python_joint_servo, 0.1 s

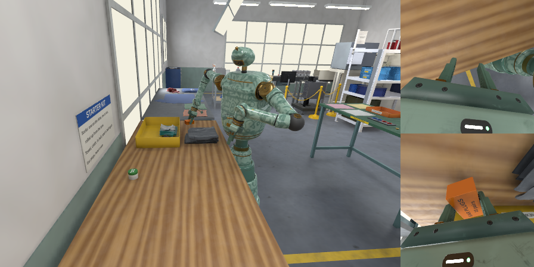R joints 60 112 -124 106 51 -3 -142, 140 -592 853, 35 -6 -94, 17 99 0, 50. L joints 40 66 -47 137 101 -98 31, 336 231 999, 13 -24 -96, -87 -49 1, 50. Torso joints 396. Base. Camera 1181 1149 1518, -52 -77 -36, -83 55 2
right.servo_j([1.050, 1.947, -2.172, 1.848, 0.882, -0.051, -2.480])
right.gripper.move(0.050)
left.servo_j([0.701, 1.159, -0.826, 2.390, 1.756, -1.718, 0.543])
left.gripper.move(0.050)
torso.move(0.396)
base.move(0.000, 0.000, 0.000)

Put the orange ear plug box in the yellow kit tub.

right.servo_j([1.057, 1.947, -2.177, 1.848, 0.886, -0.054, -2.484])
right.gripper.move(0.042)
left.servo_j([0.698, 1.158, -0.826, 2.388, 1.752, -1.716, 0.540])
torso.move(0.398)
